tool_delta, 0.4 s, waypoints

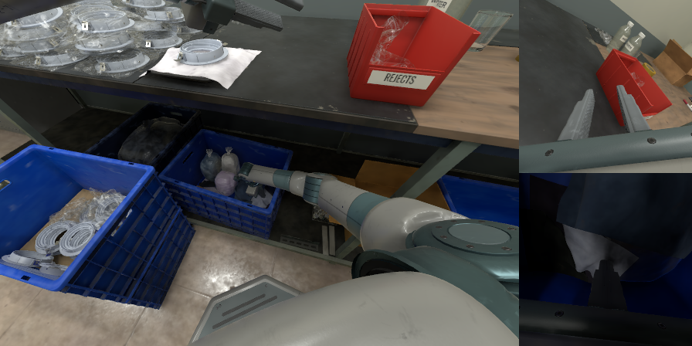R 21 873 567, 28 95 14, 34 -23 91, 0. L 47 68 435, 78 31 54, 58 -67 -46, 40. Camera 1105, 0 77 64, 100 0 0

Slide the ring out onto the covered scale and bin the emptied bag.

R510510501500500500504 L500500500
